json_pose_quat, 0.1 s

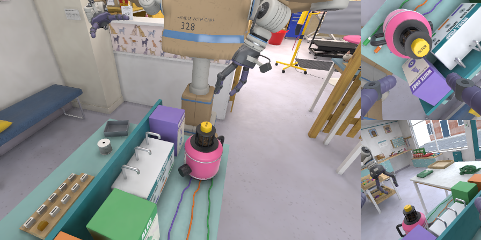R 343 -318 519, 64 77 -7, 71 -62 -35, 126, tips 0 -74 146, 0 74 147. L 464 160 376, 13 -35 -93, 70 -63 33, 59, tips 0 38 146, 0 -38 147. Camera 1029 160 657, -77 -21 -60, -27 96 2
{"right": {"position": [0.343, -0.318, 0.519], "rotation": [0.395, -0.706, -0.190, -0.556], "gripper": 0.126, "thumb": [0.000, -0.074, 0.146], "index": [0.000, 0.074, 0.147]}, "left": {"position": [0.464, 0.160, 0.376], "rotation": [0.188, 0.902, 0.388, -0.009], "gripper": 0.059, "thumb": [0.000, 0.038, 0.146], "index": [0.000, -0.038, 0.147]}}

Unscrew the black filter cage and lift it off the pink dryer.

{"right": {"rotation": [0.394, -0.706, -0.190, -0.556]}, "left": {"position": [0.470, 0.146, 0.363], "rotation": [0.136, 0.971, 0.197, 0.023], "thumb": [0.000, 0.039, 0.146]}}
